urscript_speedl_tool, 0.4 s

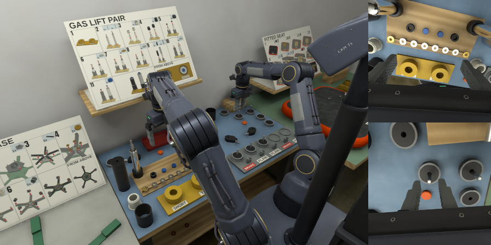R 279 674 1119, 0 100 0, 84 0 54, 30. L -95 544 712, 0 100 0, 77 0 64, 110. Base. Camera 1507, -2 56 83, 100 4 0

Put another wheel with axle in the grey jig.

speedl(in_tool([0.000, 0.000, 0.031, 0.00, 0.00, 0.00]), a=5) # right
rq_move(186) # right
speedl(in_tool([0.000, 0.000, 0.000, 0.00, 0.00, 0.00]), a=5) # left
rq_move(0) # left
set_base([0.000, 0.000, 0.000])
